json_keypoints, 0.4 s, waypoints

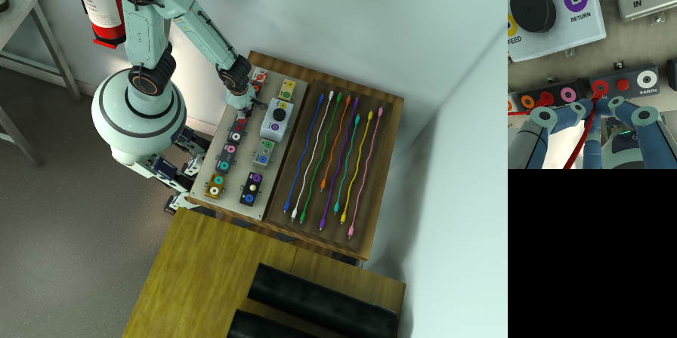R 257 39 890, 10 16 -98, -70 -68 -19, 0, tips 0 -8 147, 10 7 146, -4 3 145. Base. Camera 456 -778 2196, -7 43 -90, 95 31 8
{"arm": {"points": [245.0, 19.5, 1008.0, 264.4, 46.1, 892.2, 250.0, 32.2, 888.4], "thumb": [0.0, -7.6, 146.6], "index": [9.6, 7.2, 146.5], "middle": [-4.2, 2.6, 145.1]}, "base": [0.0, 0.0, 0.000]}

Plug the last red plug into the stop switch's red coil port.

{"arm": {"points": [244.8, 19.5, 1004.4, 264.2, 46.0, 888.6, 250.1, 32.3, 884.8], "thumb": [0.0, -2.5, 144.3], "index": [3.6, 2.1, 143.1], "middle": [0.1, 0.6, 142.9]}, "base": [-0.1, 0.0, 0.000]}
